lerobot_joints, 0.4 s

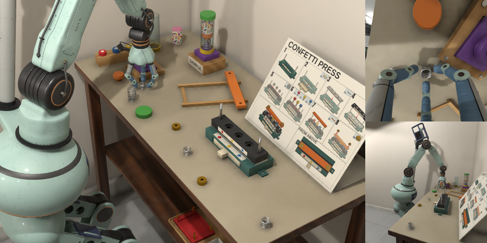R joints -25 19 119 -8 33 33, 353 173 808, -1 0 -100, 100 -3 -1, 38, tips 0 -27 147, 23 13 147, -23 14 147. Torso joints 174. Camera -411 -1371 1895, 42 69 -59, 86 -52 0
{"j1.pos": -24.6, "j2.pos": 18.6, "j3.pos": 119.0, "j4.pos": -8.1, "j5.pos": 33.2, "j6.pos": 32.6, "grip.pos": 26, "thumb_x.pos": 0.0, "thumb_y.pos": -26.7, "thumb_z.pos": 146.6, "index_x.pos": 22.9, "index_y.pos": 13.4, "index_z.pos": 146.9, "middle_x.pos": -23.3, "middle_y.pos": 13.5, "middle_z.pos": 146.7, "t1.pos": 173.9}

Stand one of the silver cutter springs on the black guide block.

{"j1.pos": -24.6, "j2.pos": 19.3, "j3.pos": 119.2, "j4.pos": -8.3, "j5.pos": 32.2, "j6.pos": 32.7, "grip.pos": 15, "thumb_x.pos": 0.0, "thumb_y.pos": -18.3, "thumb_z.pos": 146.6, "index_x.pos": 14.8, "index_y.pos": 8.6, "index_z.pos": 146.9, "middle_x.pos": -15.8, "middle_y.pos": 8.9, "middle_z.pos": 146.8, "t1.pos": 173.9}
